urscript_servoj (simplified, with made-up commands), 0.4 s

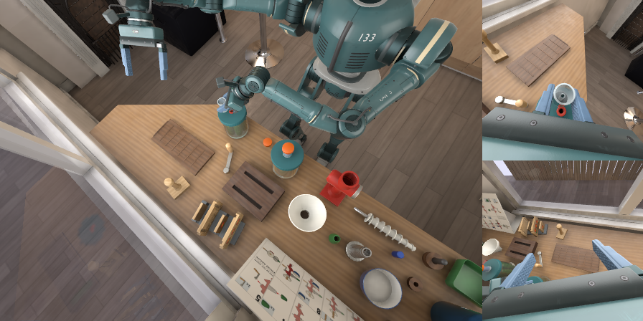R joints 107 53 -67 63 -87 84 -12, 613 -386 403, 64 29 -71, 41 -91 -1, 110. L joints 80 -10 -69 75 -120 67 19, 489 -247 202, 34 -61 -71, -88 -48 0, 32. Torso joints 408. Base. Camera 754 185 885, -18 -32 -93, -63 77 -14
right: servoj([1.8750, 0.9246, -1.1735, 1.0941, -1.5198, 1.4611, -0.2047])
right: rq_move(0)
left: servoj([1.3989, -0.1693, -1.2007, 1.3024, -2.1010, 1.1643, 0.3338])
left: rq_move(182)
set_torso([0.408])
set_base([0.000, 0.000, 0.0000])

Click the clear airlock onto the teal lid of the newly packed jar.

left: servoj([1.3570, -0.1072, -1.2284, 1.4391, -2.1406, 1.1778, 0.4070])
left: rq_move(191)
set_base([0.000, 0.000, -0.0001])
